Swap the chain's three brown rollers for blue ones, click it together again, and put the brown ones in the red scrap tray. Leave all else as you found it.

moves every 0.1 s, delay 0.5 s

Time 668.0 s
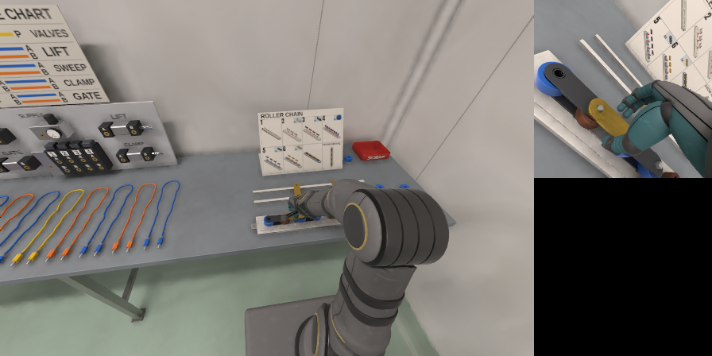C543 R526654363500600500486500599040t512513604i518566605m504565605e538551283 E492543

Rm500495500
Rt500504500i500496500m500495500
Ri500496500m500495500
Rt500498500i500496500m500495500
Ri500496500
Ri500496500m500500499
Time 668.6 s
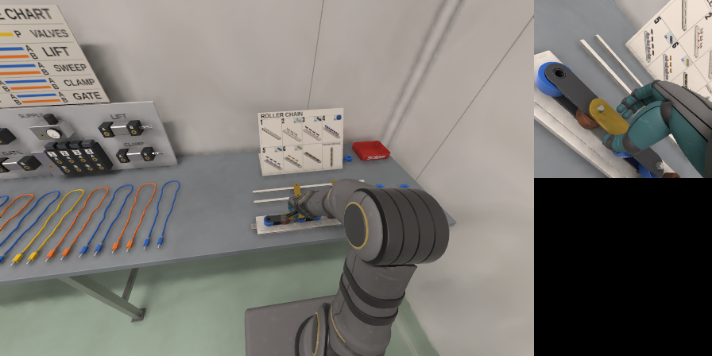C543 R526654363500600500486500599033t512516604i518562605m504562605e538551283 E492543

Ri500496500
Rt501506499i500498499m500497499
Rt501514498i500493498m500494499
Rt502522495i500488496m500491498
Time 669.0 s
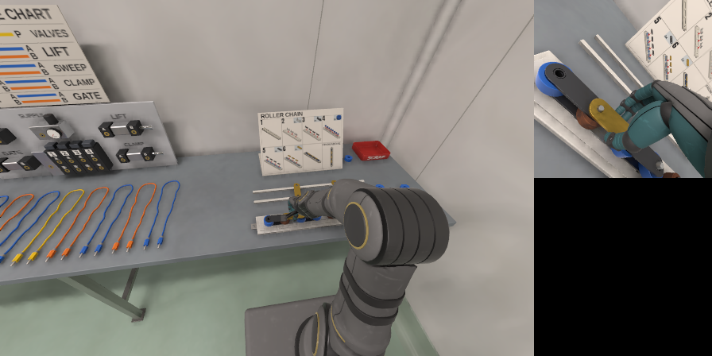C543 R526654363500600500486500599028t512516604i518557605m504557606e538551283 E492543

R500500500i499487496m500492497
Rt502521495i499486496m500491497
R500501501499500500500
R500500503498500500500t502521494m500491497
R500499503
hold
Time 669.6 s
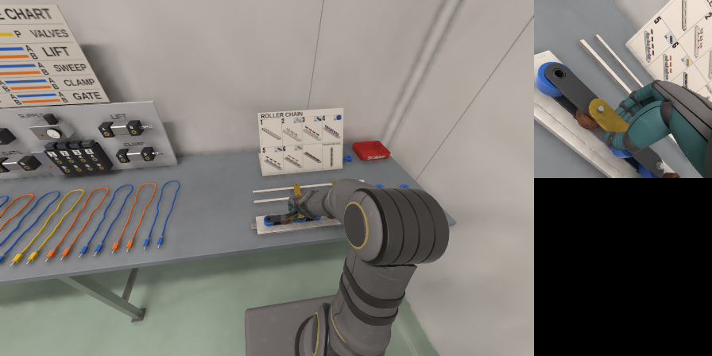C543 R526654363500600500486500599024t513519604i518555605m504555605e538551283 E492543

hold
hold
R500499502499500500500t502524493
Rt502525492i500487495m500491497
R500498503i500486495
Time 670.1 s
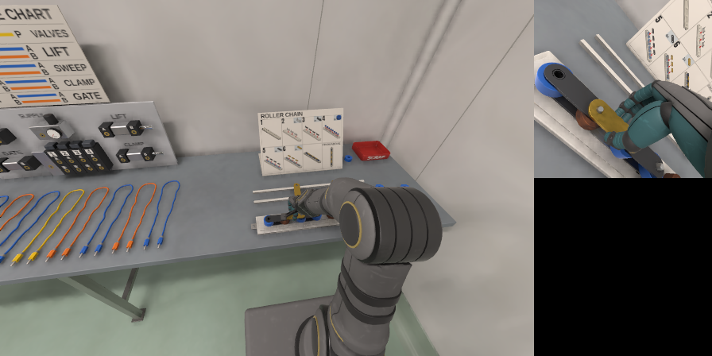C543 R526654363500600498486502599023t513518604i517554605m504555605e537551284 E492543

R501497502
R500496502i499487495
R501496501
R501496501500500500500
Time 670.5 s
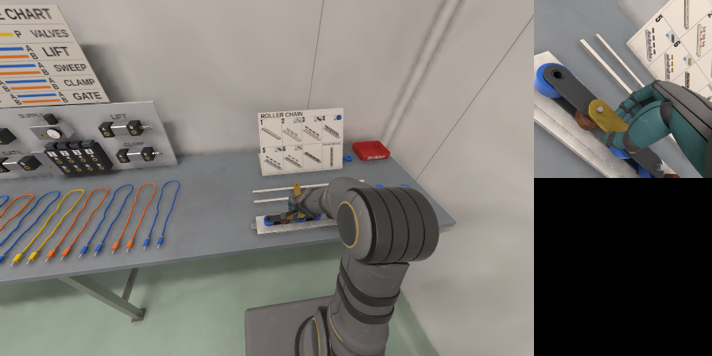C543 R525654364500600497486503599023t512518605i517554605m504554605e536551284 E492543

hold
hold
hold
R500497502500500500500
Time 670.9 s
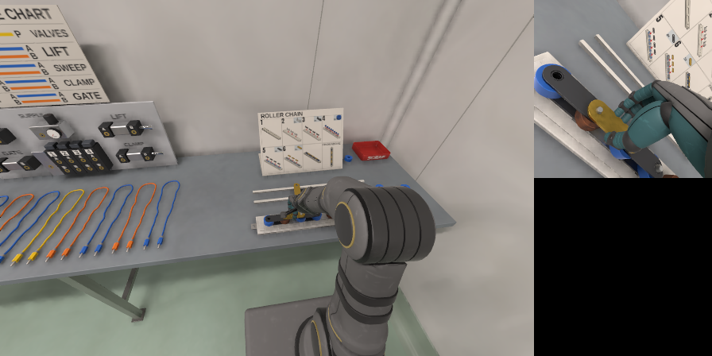C543 R526654364500600497486503599023t512518605i518554605m503554606e535551284 E492543

R500498502499500500500t502525492i500486496m501489496
hold
hold
R500499501499500500500
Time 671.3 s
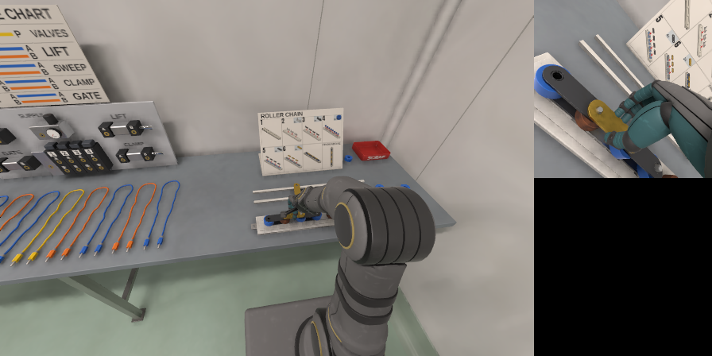C543 R526653364500600497486503599020t512520604i517553604m503553605e535551283 E492543

hold
hold
hold
R501500498502500501500
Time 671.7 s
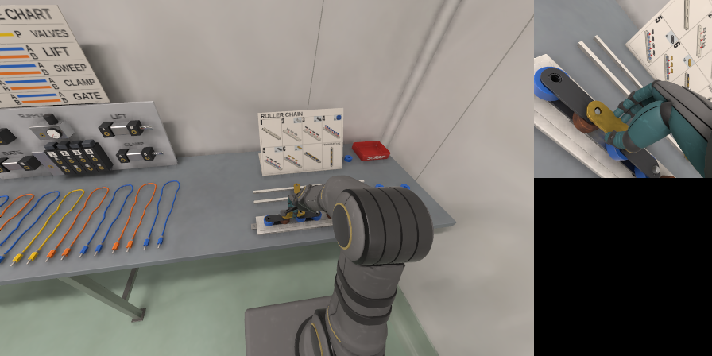C543 R526653364500600496486504599022t512518605i519553605m504554606e534551284 E492543

R501499495504500501500t504523494i498488496m499490496
R502497495504500500500t504521494i498489496
R501495497t503520495i498490497m499491496
R500490501501501500500t502519495i499491497
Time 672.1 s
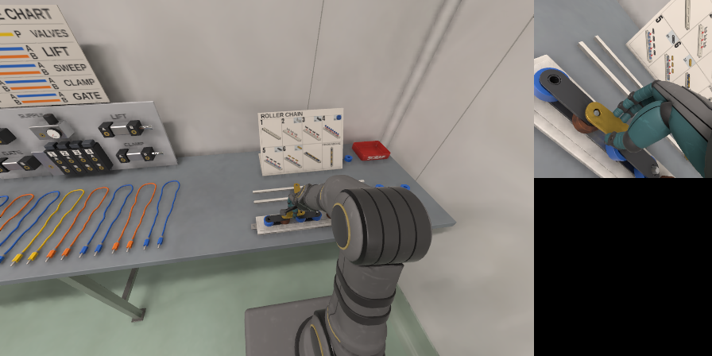C543 R525652364500600496486504599023t511518605i519553606m505554606e534551283 E492543

R500486504500504500500t501518496m501492497
R500487508499510500500t500517496
R499491512499516500500i500491497
R499494515500520500500m500493497
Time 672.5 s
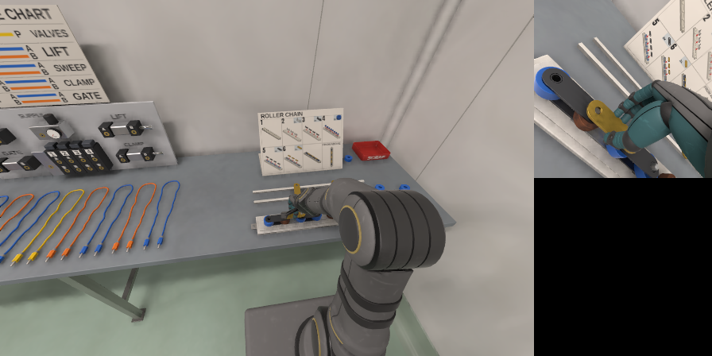C543 R526652363500600500486500599023t513518605i517554606m503554606e536551281 E492543

R498495522500526500500t500517496
R497496531500533500500i500492498e449516517
R496497539501539499500e439526524
R495498541501542499500t499516496
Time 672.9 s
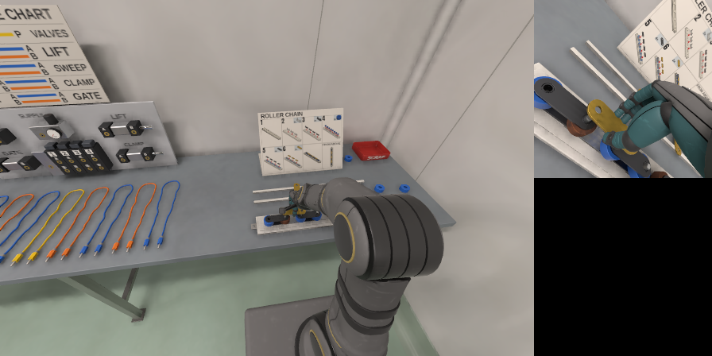C543 R525648365500600499496501600024t513517605i517554606m504554606e531550280 E492543

R495499540501543499500
R495501538501544500500
R495503537500543500500
R495504535500543500500
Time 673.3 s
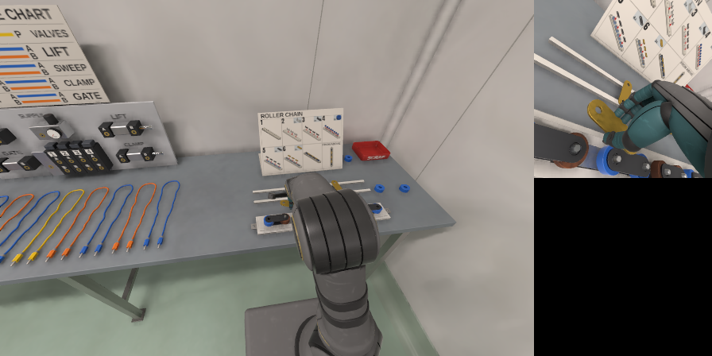C543 R525646373499600499527502596024t513518605i517554606m503554606e521553283 E492543

R496511532500538500500
R497521528501532500500
R498531520500521500500
R499537511
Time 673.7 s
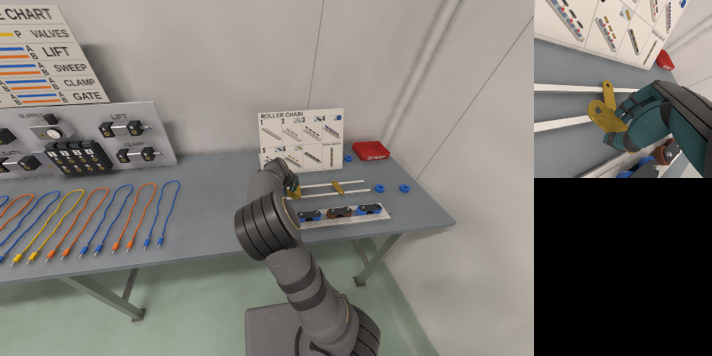C543 R523646389500600500577500564024t512518605i518554606m503554606e499571297 E492543

R500534504500503501500
R500525501
R500514500
R500506500
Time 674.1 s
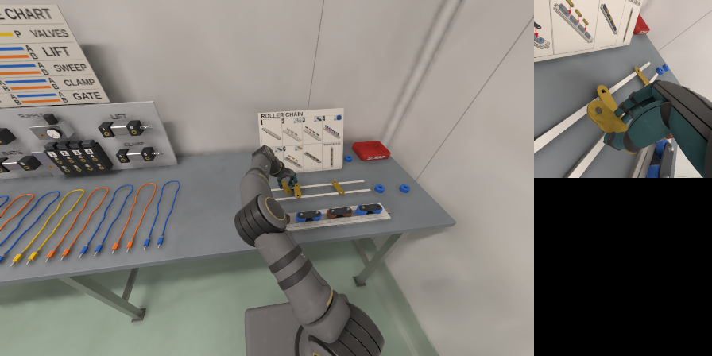C543 R521652399500600500596500527024t512518605i518554606m503554606e499591312 E492543

hold
hold
R501500500
hold
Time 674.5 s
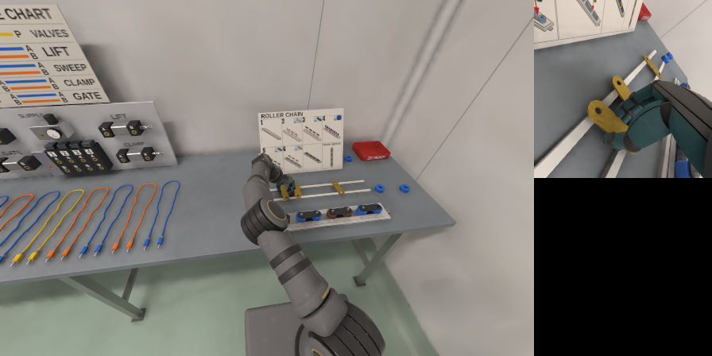C543 R521663400500600500597500525024t512517605i518554606m503554606e499597315 E492543

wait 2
Rt500513497i500494498m501493497
Rt500505499i500498499m500497499
Rt500499500i500501500m500501500
Rt500499500i500502500
Rt500499500i500502500m500502500
Rt500498500i500503500m500503500
Rt500495500i500506500m500507500
Rt500493500i500510500m500510500
Rt500497500i500508500
Rt501501500
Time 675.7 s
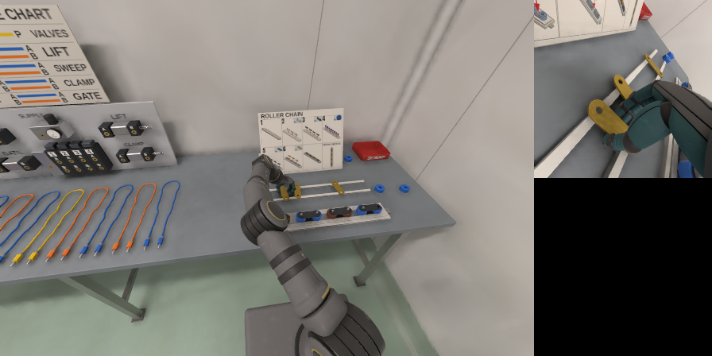C543 R521663400500600500597500525028t512515605i518556605m503555606e499597315 E492543

hold
hold
R500491500
R500481499t500501500
R499466495500499500500
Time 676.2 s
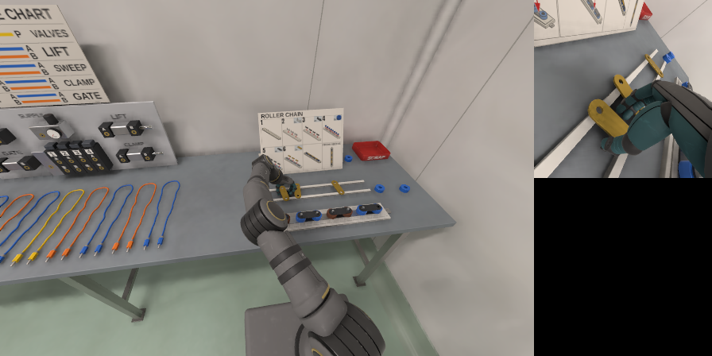C543 R521663400500600500597500525042t512510605i518565606m503565606e499597315 E492543

R498457489500496500500
R495461481501483500500
R493474474500469500500
R492488466500459499500
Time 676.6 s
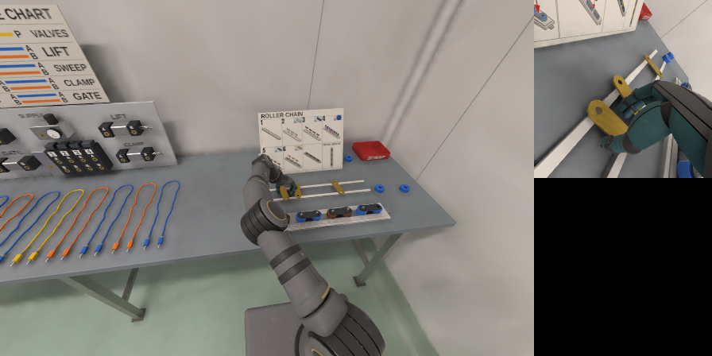C543 R521660400499600500597501525041t513512605i518566606m503566606e500595314 E492543

R491496462500455499500
R490500458500455500500
R489501457500455500500
R489501457499456500500
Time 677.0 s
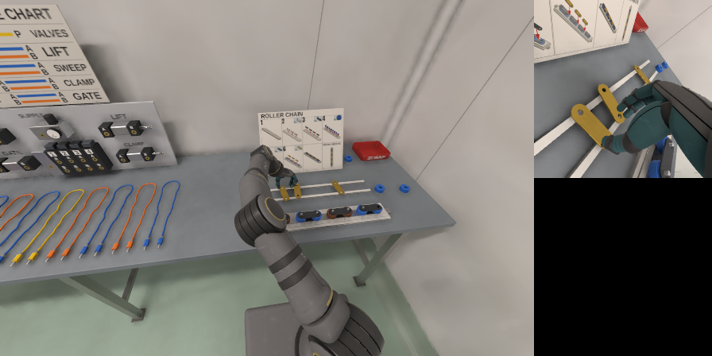C543 R519647394499600501591500542040t513513605i518566606m503566606e497581304 E492543

R490501458499456500500
R491504461499458500500
R492507465499460500500
R493513473500469500500
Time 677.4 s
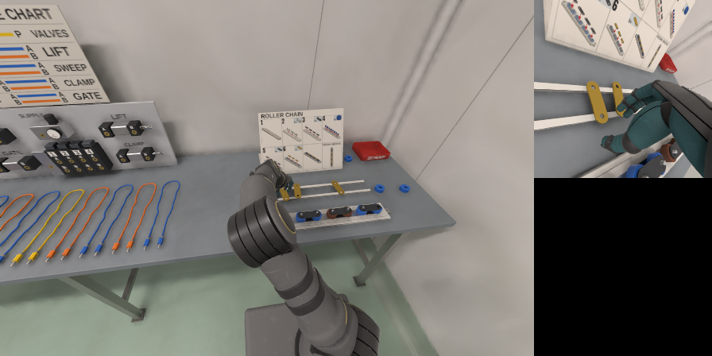C543 R516646382500600501560500580040t513513605i518566606m503566606e499567291 E492543

R496518482500480500500
R498521489500491501500
R499519495
R500513498
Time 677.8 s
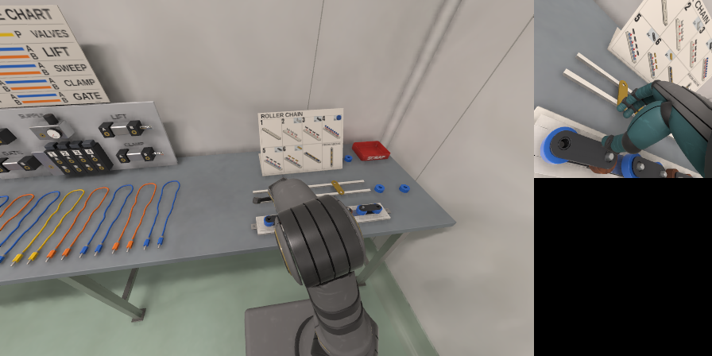C543 R511648366500600500504500600040t513513605i518566606m503566606e521552279 E492543

R500506500
hold
hold
hold
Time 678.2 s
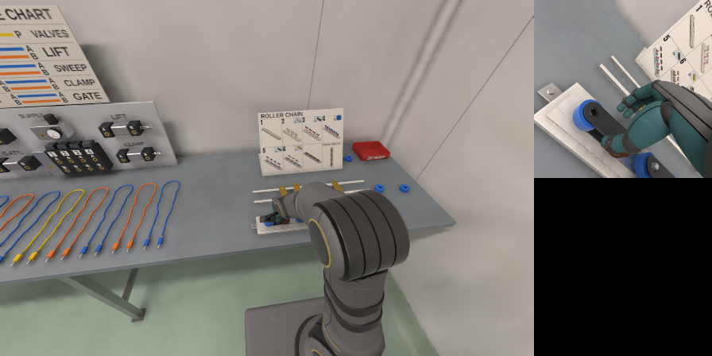C543 R510655360500600501486499599040t513513605i518566606m503566606e526551281 E492543

hold
hold
R500499502
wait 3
R501500500t500502500i500498500m500497500
Rt500505500i500494500m500494500
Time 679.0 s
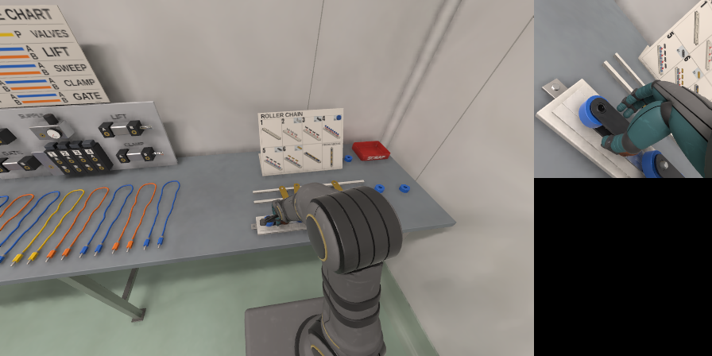C543 R510656360499600500486500599040t513513605i518566606m503566606e526552283 E492543

Rt500505500
Rt500505500i500494500m500494500
Rt500505500i500494500m500494500
Ri500494500m500494500
Rt500499500i500494500
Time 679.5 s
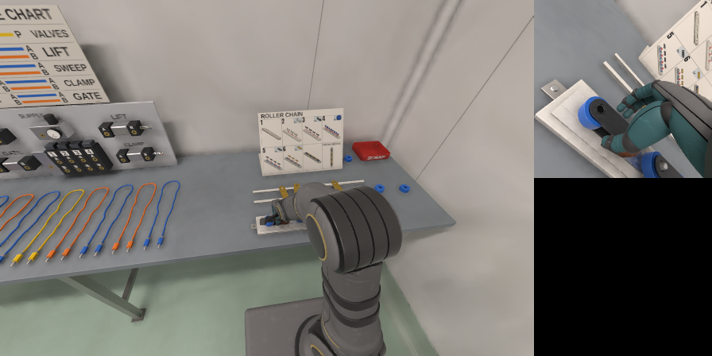C543 R510656361499600500486500599037t513514605i518564606m503564606e526552283 E492543

Rt500504499i500497499m500498499
Rt500511497i500495498m500497498
Rt501517496i500493497m501496498
hold
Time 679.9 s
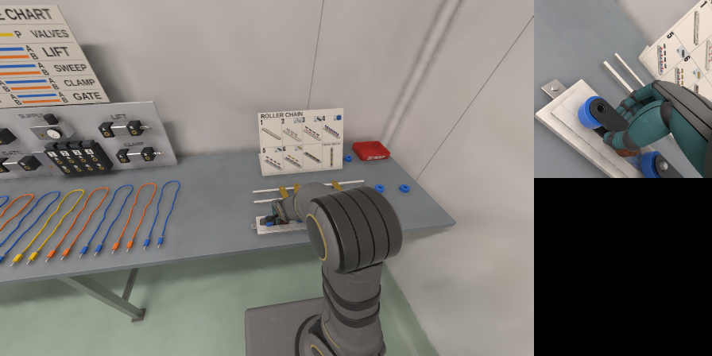C543 R510656361499600500486500599026t513518605i518557606m503557606e526552283 E492543

Ri499491498
Rt501512497m500497499
Rm500497499
Ri500496499m500497499
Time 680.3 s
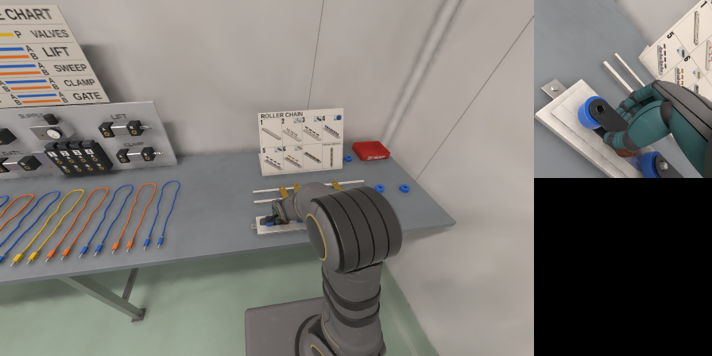C543 R510656361499600500486500599024t513519604i518556605m503557605e526552283 E492543

Rt499500500i500499500m500498500
Rt499498501i500501501m500500501
Rt500499501i500501501
Rt501500500i500501500m500501500
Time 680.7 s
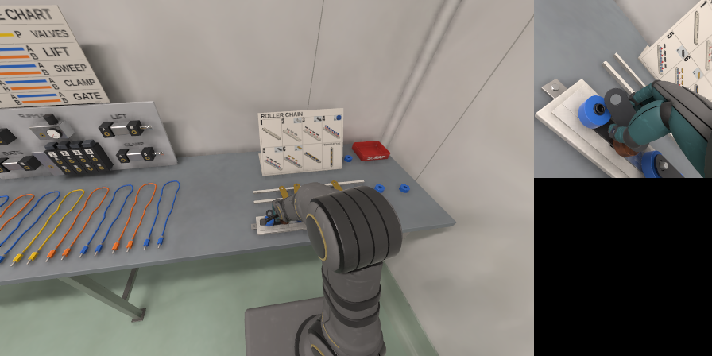C543 R510656361499600500486500599006t514531602i517548603m504552604e526552283 E492543

Rt501500499i500501499m500502499
Rt500499499i500502499m500503499
Rt500498500i500503500m500504500
Rt500495501i500506501m500506501
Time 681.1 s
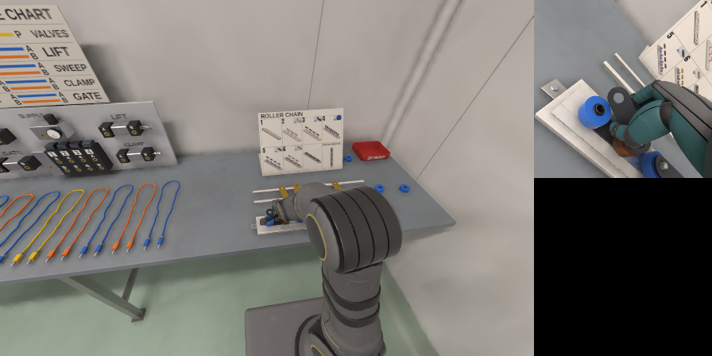C543 R510656361499600500486500599004t514531602i517547604m504550604e526552283 E492543

Rt499490502i500510502m500508501
Rt499490502i500510502m500507501
Rt499491502
Rt499494501i500504500m500503501
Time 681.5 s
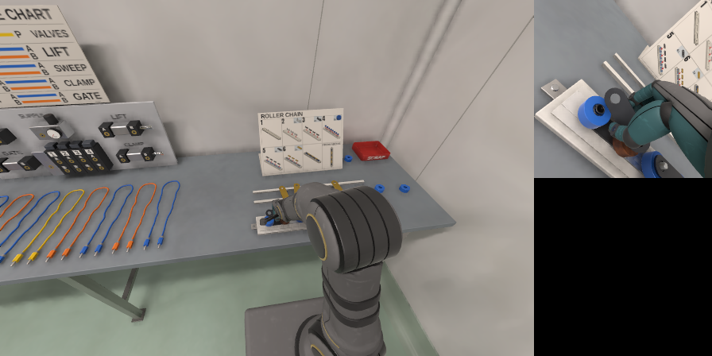C543 R510656361499600500486500599007t514530602i517549603m504552603e526552283 E492543

hold
hold
hold
Rt500499500
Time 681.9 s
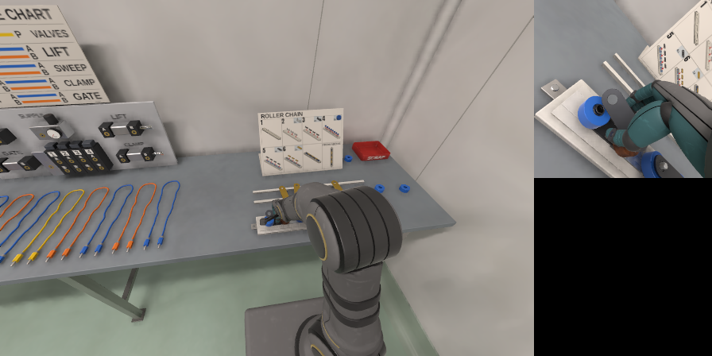C543 R510656361499600500486500599027t513521604i517560605m504560605e526552283 E492543

hold
hold
R501503501t500495500i500504500m500504500
R500505501t500494500i500506500m500506500
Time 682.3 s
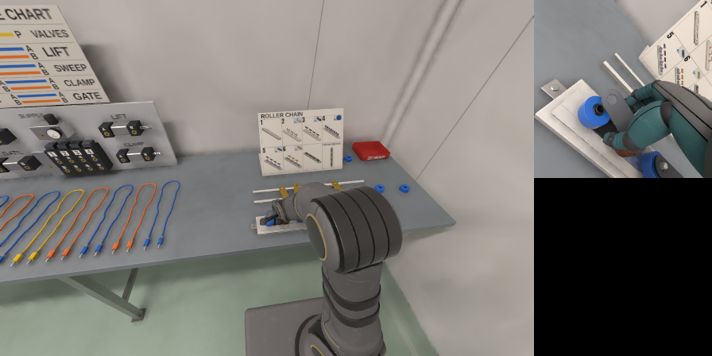C543 R510656361499600500486500599032t513517604i517562605m504562605e526552283 E492543

R500507501500502500500
R501507501500506500500
R501506503499512500500
R501503505499518499500
R501500507500521499500
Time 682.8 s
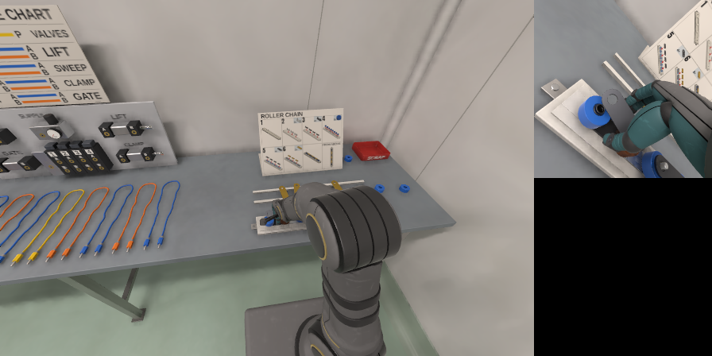C543 R510657361499600500486500599039t513514604i517565605m504565605e526552283 E492543

R501496507501520499500
R501493506501513500500
R501492503
R501493502
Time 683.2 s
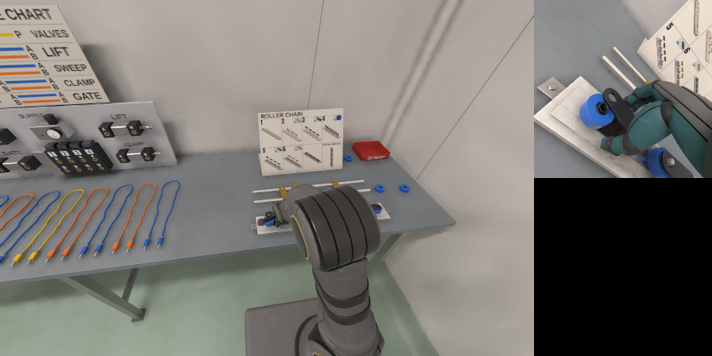C543 R510659361499600499495501600044t513511604i517568605m504568605e521553284 E492543

R501494500
hold
hold
hold
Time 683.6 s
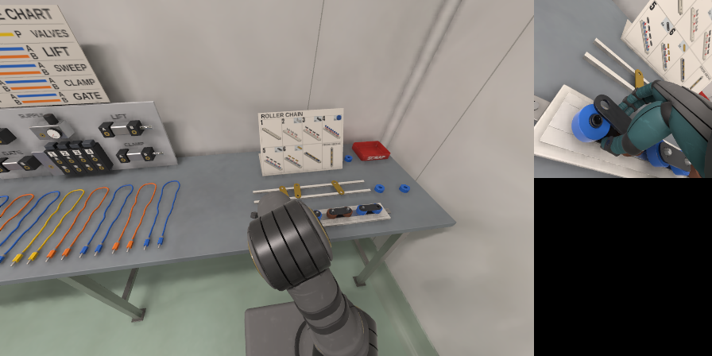C543 R510657363500600500517500599044t513511604i517568605m504568605e508557280 E492543

R500499503494501498500t500504500i500497500m500497500
R500499504489502497500i500498500m500499500
R501499504489501497500t500508499i500495500m500498499
R501499502t500502500i500497500m500497500
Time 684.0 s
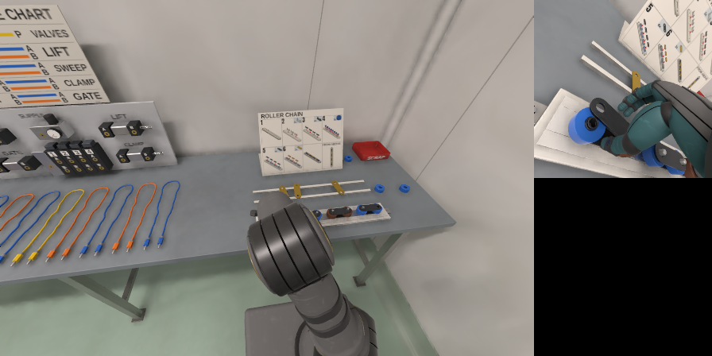C543 R510656363500600500517500599044t513511604i517568605m504568605e508557279 E492543

Rt500504500
Rt501508499i500495500m500496500
Rt501513498i500492499m500495499
Rt500497500i501501500m499500500
Rm500501500
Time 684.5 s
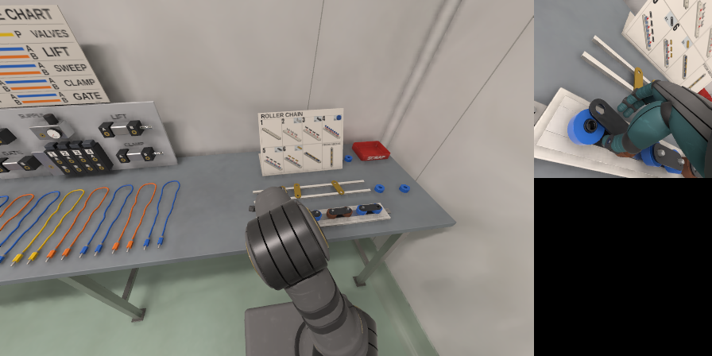C543 R510656364503600490518509598038t513515604i517565605m504566605e507557281 E492543

Rt499496501i500501501m500498501
Ri500501500m500496500
Rt500500501m500495500
Rt500499500m500495500
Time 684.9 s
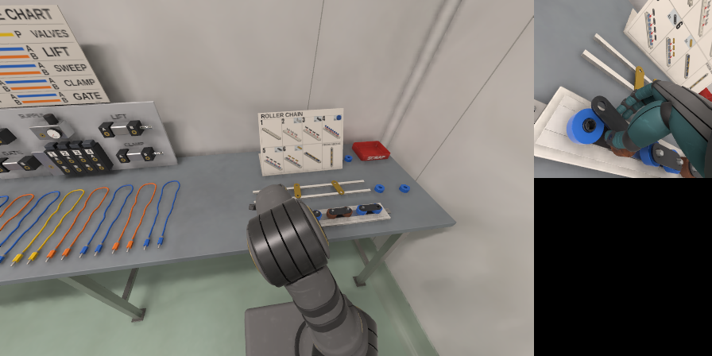C543 R510655364503599489518510598026t513522604i517561605m504561605e508557282 E492543

Rt500499500m500495500
Rt500502499m500499500
Rt500507499i500497500m500500499
Rt501512498i500494500m500499499
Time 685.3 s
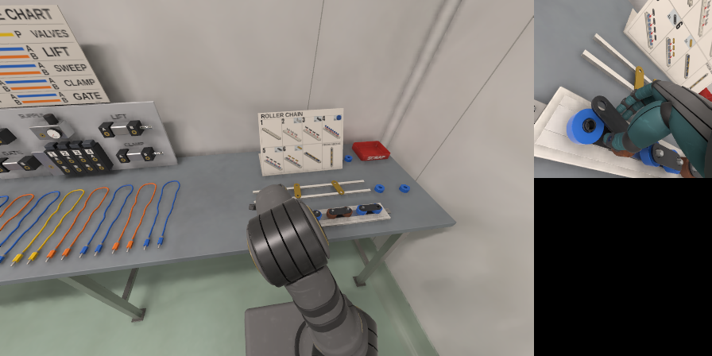C543 R510655364503599489518510598032t513517605i518563606m504560605e508557282 E492543

Rt501513497i500492499m500496498
Rt500510498m500494498
Rt500510498i500494499m500492498
hold
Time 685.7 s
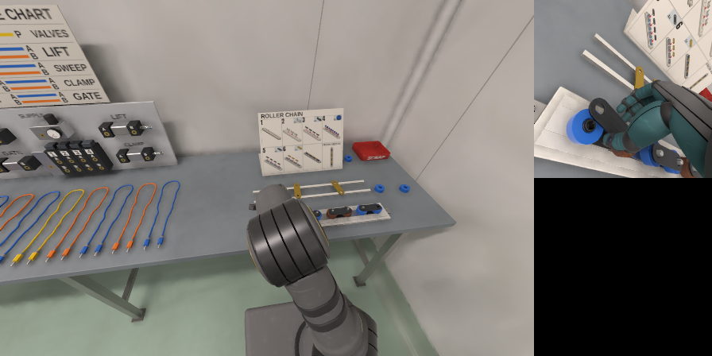C543 R510655364503599489518510598030t513517605i518563605m504557606e508557282 E492543

hold
hold
hold
hold
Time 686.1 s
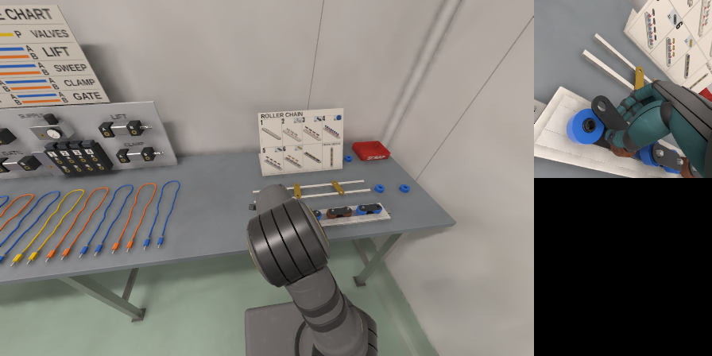C543 R510655364503599489518510598025t513521604i518560605m503558605e508557282 E492543

hold
R501501500
hold
hold
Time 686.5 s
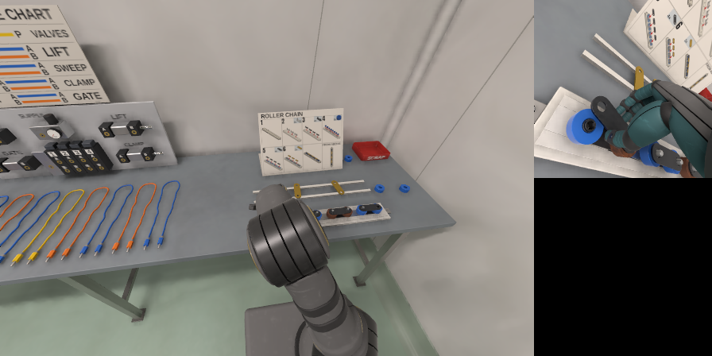C543 R510655364503599489518510598024t513521604i518559605m503557605e508557282 E492543

hold
R501491500
R500482501500499500500
R499477506500492501500t500512498i499494499m501493498
R498479511500482501500t501507498i500496499e525490503
R498485518500472502500t501506499i500497499e534492514
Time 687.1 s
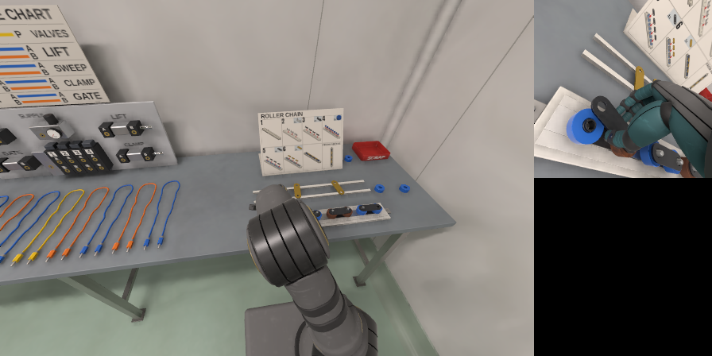C543 R511656364503599489518510598025t513520604i518559605m503557605e508557282 E492543

R498491518501471502500t499495502i500501501m500500502e531495516
R500495513501481502500t499496503i500500502m499499502
Rt499497503m499498502
Rt500502501i500497500m500496500
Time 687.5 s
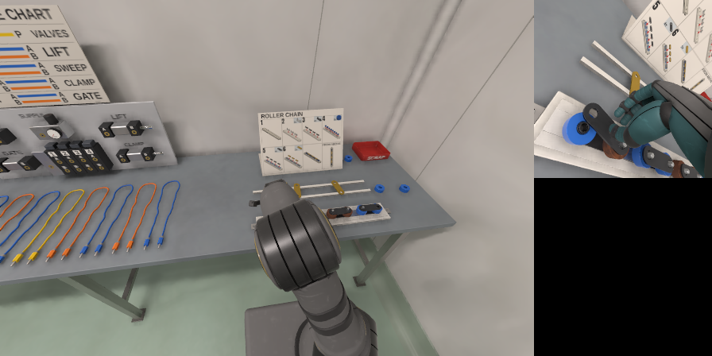C543 R510650365503599489513510599008t513531602i518554604m504550603e510556280 E492543

Rt500505500i500494500m500495500
Rt500503500i500497500m500499500
R501501499501503500500t500492500i500505500m500509500
R501502496502507500500t500485500i500512500m500514500
